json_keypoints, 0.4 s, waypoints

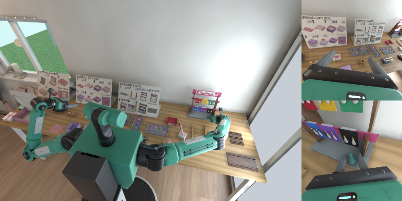R 755 -635 37, 71 40 -58, 51 -86 2, 35. L 337 453 368, 80 -29 -53, -34 -94 0, 110. Base. Camera -335 -337 1096, 73 19 -65, 24 -97 -2
{"right": {"points": [670.1, -683.2, 107.2, 741.1, -611.4, 36.7, 769.0, -659.0, 37.9]}, "left": {"points": [241.2, 487.7, 431.5, 314.4, 392.0, 367.4, 359.0, 514.1, 367.9]}, "base": [0.0, 0.0, 0.000]}

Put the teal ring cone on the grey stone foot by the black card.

{"right": {"points": [671.1, -685.6, 107.5, 740.3, -611.2, 36.9, 770.8, -663.0, 37.8]}, "left": {"points": [240.8, 487.6, 431.6, 314.0, 391.8, 367.6, 358.6, 513.9, 368.0]}, "base": [0.0, 0.0, -0.001]}
